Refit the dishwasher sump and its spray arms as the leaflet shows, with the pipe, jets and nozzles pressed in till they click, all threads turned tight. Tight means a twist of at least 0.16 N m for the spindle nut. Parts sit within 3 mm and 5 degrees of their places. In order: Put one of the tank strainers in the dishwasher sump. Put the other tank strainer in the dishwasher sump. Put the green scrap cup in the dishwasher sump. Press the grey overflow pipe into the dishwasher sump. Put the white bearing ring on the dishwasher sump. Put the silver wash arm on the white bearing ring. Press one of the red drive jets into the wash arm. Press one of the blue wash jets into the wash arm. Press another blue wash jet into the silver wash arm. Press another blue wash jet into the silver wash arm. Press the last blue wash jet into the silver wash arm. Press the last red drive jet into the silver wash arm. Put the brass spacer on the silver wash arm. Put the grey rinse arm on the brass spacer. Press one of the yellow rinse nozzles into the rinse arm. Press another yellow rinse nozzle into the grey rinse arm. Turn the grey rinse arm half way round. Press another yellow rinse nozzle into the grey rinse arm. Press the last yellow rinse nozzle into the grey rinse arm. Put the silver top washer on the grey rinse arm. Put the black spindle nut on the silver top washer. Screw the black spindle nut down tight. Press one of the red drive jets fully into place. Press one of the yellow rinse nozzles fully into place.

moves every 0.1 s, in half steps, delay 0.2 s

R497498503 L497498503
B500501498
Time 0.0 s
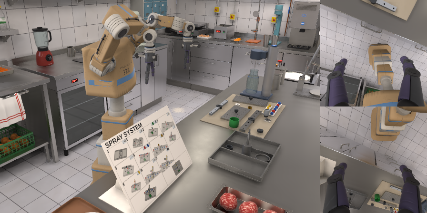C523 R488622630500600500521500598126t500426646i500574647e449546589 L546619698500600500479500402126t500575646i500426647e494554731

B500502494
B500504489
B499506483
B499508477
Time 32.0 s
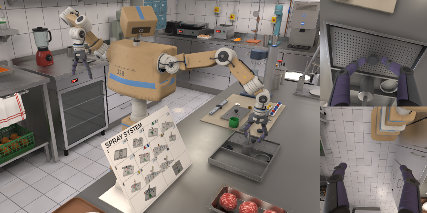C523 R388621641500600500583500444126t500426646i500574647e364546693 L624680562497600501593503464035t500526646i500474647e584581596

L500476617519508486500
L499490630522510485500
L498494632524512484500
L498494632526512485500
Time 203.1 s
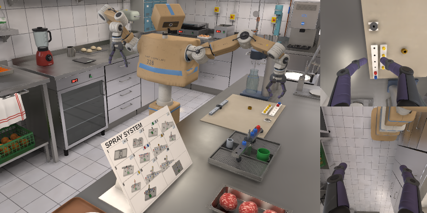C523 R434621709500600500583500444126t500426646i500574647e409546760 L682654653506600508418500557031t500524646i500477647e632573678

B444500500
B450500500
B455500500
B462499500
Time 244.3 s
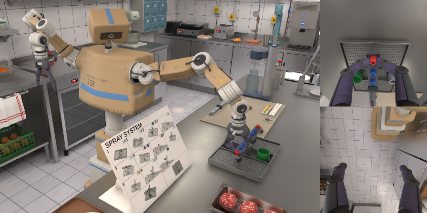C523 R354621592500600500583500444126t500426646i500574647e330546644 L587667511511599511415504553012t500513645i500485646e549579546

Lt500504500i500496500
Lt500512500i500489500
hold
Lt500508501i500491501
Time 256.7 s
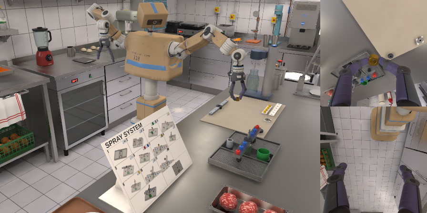C523 R406621734500600500583500444126t500426646i500574647e382546786 L611644610506599487591500542020t500518645i500482646e580566674

B539525499
B543528500
B545530500
B546531499
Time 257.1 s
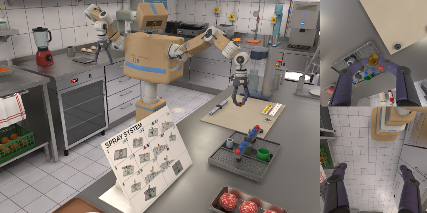C523 R405622716500600500582500443126t500426646i500574647e382546770 L610644591506599487591500542020t500518645i500482646e579566657

B548531499
B546530499
B544529499
B540526499
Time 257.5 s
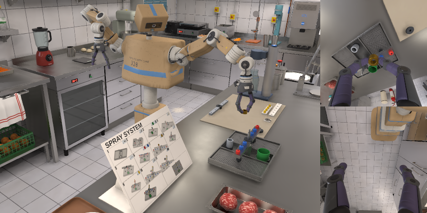C523 R405621693500600500582500443126t500426646i500574647e381546748 L609644568506599487591500542020t500518645i500482646e579566634

B535523500
B529519500
B522515499
B515510499
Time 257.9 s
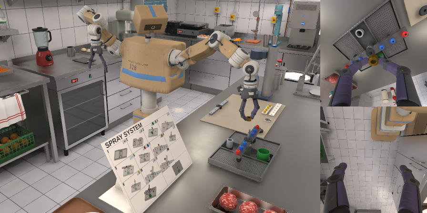C523 R404622674500600500582500443126t500426646i500574647e381546728 L609644548506599487591500542020t500518645i500482646e578566614

B508505500
hold
hold
hold
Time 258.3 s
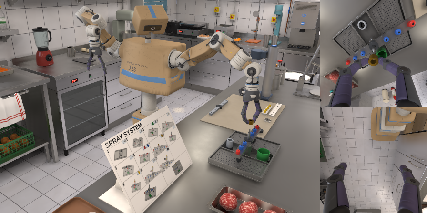C523 R404621667500600500582500443126t500426646i500574647e380546720 L608644541506599487591500542020t500518645i500482646e578565606

hold
L500512500
L500524500
L500526500
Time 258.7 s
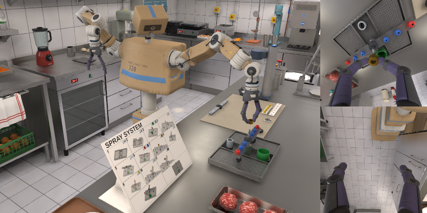C523 R404621667500600500582500443126t500426646i500574647e381546719 L608644542506599487591500542020t500518645i500482646e578566605

L502520501
L501512503
hold
hold
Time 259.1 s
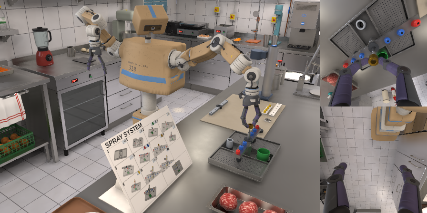C523 R404621668500600500582500443126t500426646i500574647e381546719 L609650541506599487591500542020t500518645i500482646e579569604

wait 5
Lt500492498i500514495
L497496501
hold
hold
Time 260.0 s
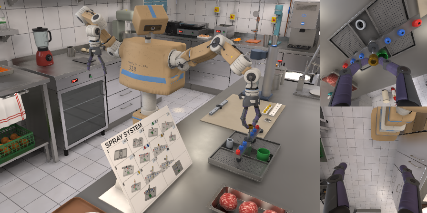C523 R404621667500600500582500443126t500426646i500574647e381546719 L609650541506599487591500542020t500518645i500482646e579569604

hold
L498502504499500502500
L500508506
L500512506499502502500
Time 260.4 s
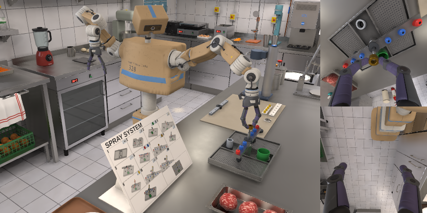C523 R404621667500600500582500443126t500426646i500574647e381546719 L608650541506599487591500542020t500519646i500482646e579569604

L500512504
L498512504
L498514504
L498514504
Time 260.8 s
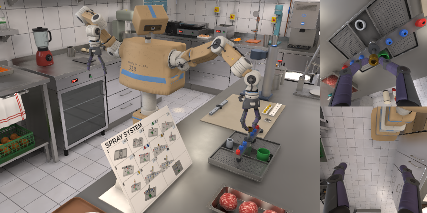C523 R404621668500600500582500443126t500426646i500574647e381546719 L609654541505599487591501541020t500519646i500482646e580571604

L500514504
L500518504
L498524504
L498526504
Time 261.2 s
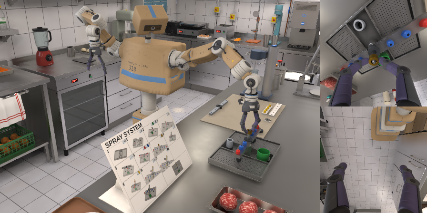C523 R404621668500600500582500443126t500426646i500574647e381546719 L609658541505599487591501541020t500519646i500482646e581573603

L498524504
L498518504
L498512504
hold
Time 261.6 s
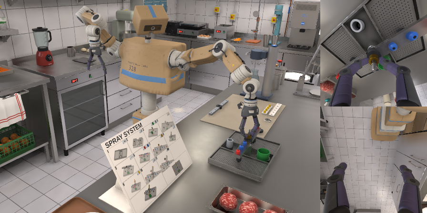C523 R404621667500600500582500443126t500426646i500574647e381546719 L608664541505599487591501541020t500519646i500482646e582576603

L498498504
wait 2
Lt500496499i500506498
Lt500500501i500501500
Lt500502500i500498500
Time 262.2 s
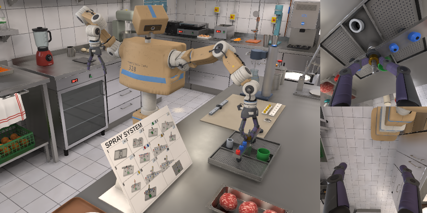C523 R404622668500600500582500443126t500426646i500574647e381546719 L608665541505599487591501541022t500520647i500482646e583577602

Lt500504500i500496500
Lt500510499i500489500
Lt500515499i500485500
Lt500511499i500488500
Lt500505500
hold
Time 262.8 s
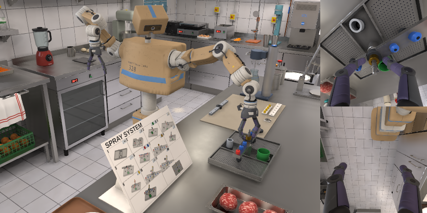C523 R404622667500600500582500443126t500426646i500574647e381546719 L608665541505599487591501541046t500533646i500470646e583577602

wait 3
L498486504
L498468504
L493458521503510499500
L484464554505526498500
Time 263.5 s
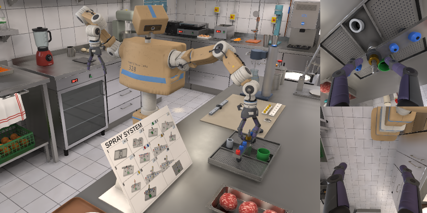C523 R404621667500600500582500443126t500426646i500574647e381546719 L608665541505599487591501541052t500535646i500466646e583576603

L474478587508544497500
L469500611510558498500
L464514622510564498500e515450567
L462520623512564498500
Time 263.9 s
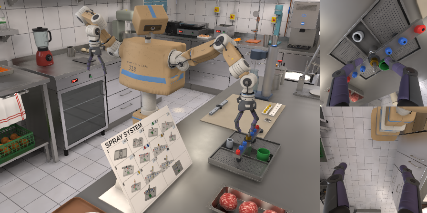C523 R404622667500600500582500443126t500426646i500574647e380546719 L605658550504599489597499525052t500535646i500466646e585567611

L462520621512564498500
L463522619513566501500
L466526612510560502500
L473536595508550501500
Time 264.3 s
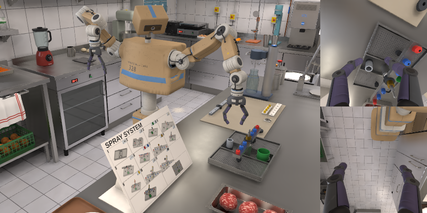C523 R404621668500600500582500443126t500426646i500574647e381546719 L598663575502600494598497478052t500535646i500466646e588557625

L480540568506536500500
L489538537504518502500
L495526513502506501500
L498512506
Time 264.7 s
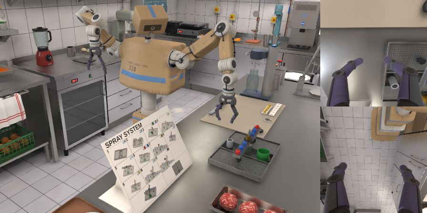C523 R404621668500600500582500443126t500426646i500574647e381546719 L592670595501600499583499444052t500535646i500466646e589555631

hold
L500496504
hold
hold
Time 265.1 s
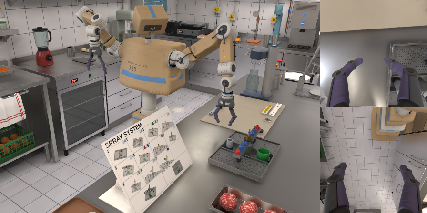C523 R404622667500600500582500443126t500426646i500574647e381546719 L592674596500600500581500442052t500535646i500466646e590557629

hold
L500498500
hold
L501496503
L501496503
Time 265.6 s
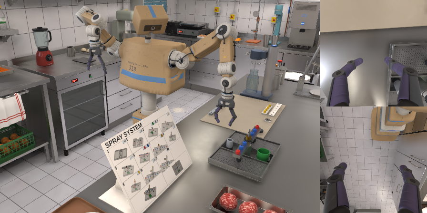C523 R404621667500600500582500443126t500426646i500574647e381546719 L592674596500600500581500442052t500535646i500466646e590557629

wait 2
B496498500
B487493500
B477488501
B468483501
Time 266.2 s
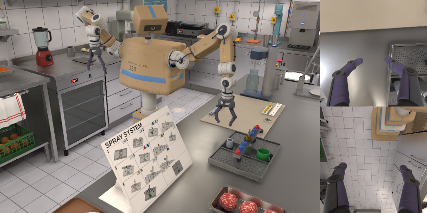C523 R404622668500600501582500443126t500426646i500574647e381546720 L592674596500600500581500442052t500535646i500466646e590557630

B459479501
B452475501
B447472501
B443470501
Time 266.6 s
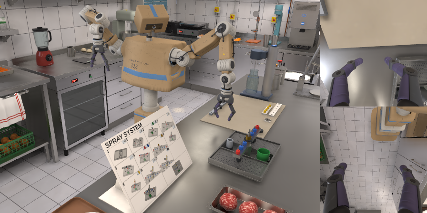C523 R406621686500600500582500443126t500426646i500574647e382546735 L595674614500600500582500442052t500535646i500466646e592557645

B439468501
B438468501
B439468501
B441469502
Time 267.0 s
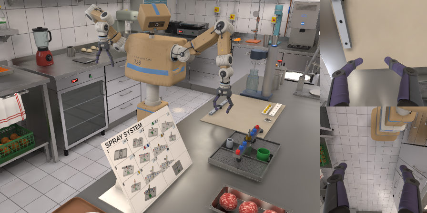C523 R410621712500600500583500443126t500426646i500574647e386546760 L598674642500600500582500442052t500535646i500466646e595557671

B446472502
B451474501
B457477501
B465482501
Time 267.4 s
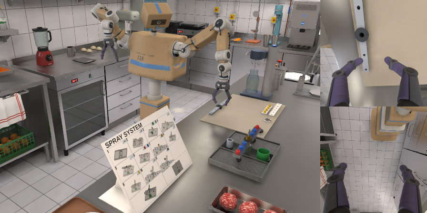C523 R413621739500600500583500444126t500426646i500574647e389546787 L602674669500600500582500443052t500535646i500466646e599558699

B475487500
B484492500
hold
hold
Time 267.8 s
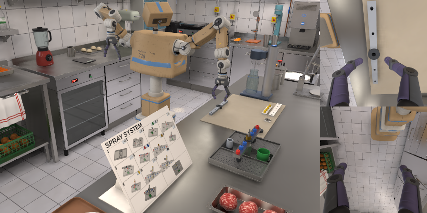C523 R415621755500600500583500444126t500426646i500574647e391546804 L604674685500600500582500443052t500535646i500466646e601558716

hold
hold
hold
hold
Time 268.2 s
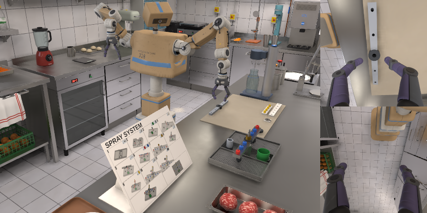C523 R415622754500600500583500444126t500426646i500574647e391546806 L604674684500600500582500443052t500535646i500466646e602558718

hold
hold
L499512497
L496524494
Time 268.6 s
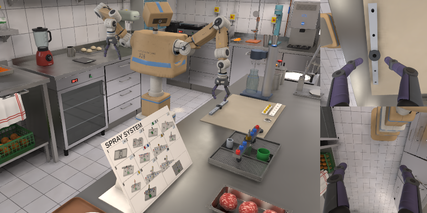C523 R415621755500600500583500444126t500426646i500574647e391546806 L604674685500600500582500443052t500535646i500466646e601557718

L496534494
L496534498
L499532502
L499524502
